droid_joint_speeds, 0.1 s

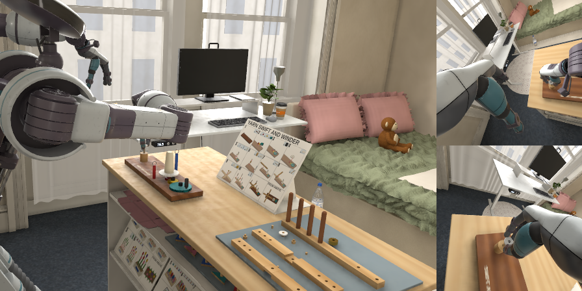R joints 99 -16 -90 67 56 -58 36, 637 490 113, 0 -1 -100, 60 80 -1, 21, tips 20 38 154, 34 79 155, 9 81 155. L joints 71 119 -40 130 80 -67 61, 454 576 382, 0 0 -100, -82 -57 0, 119, tips 21 14 152, 30 -130 154, 6 -130 154. Torso joints 486. Base. Camera -233 -1396 755, 54 79 -29, 84 -54 7

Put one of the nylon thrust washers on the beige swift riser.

[-0.01, 0.00, 0.00, -0.01, -0.01, 0.01, 0.00, 0.95, 0.000, 0.000, 0.000, 0.000, 0.000, 0.000, 0.000, 0.000, 0.000, 0.00, 0.00, 0.00, 0.00, 0.00, 0.00, 0.00, 0.00, 0.000, 0.000, 0.000, 0.000, 0.000, 0.000, 0.000, 0.000, 0.000, 0.000, 0.000, 0.000, 0.00]
